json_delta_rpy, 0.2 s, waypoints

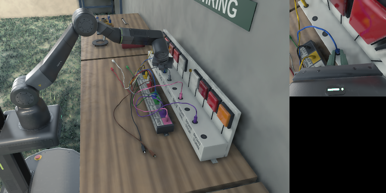R 786 123 888, 30 50 -81, 86 -51 0, 13. Base. Camera 407 -982 1520, 19 79 -58, 97 -23 0

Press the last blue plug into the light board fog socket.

{"arm": {"position": {"x": -0.8, "y": -0.2, "z": 1.9}, "rotation": {"roll": -0.1, "pitch": 0.1, "yaw": 0.0}, "grip": 0.22}}
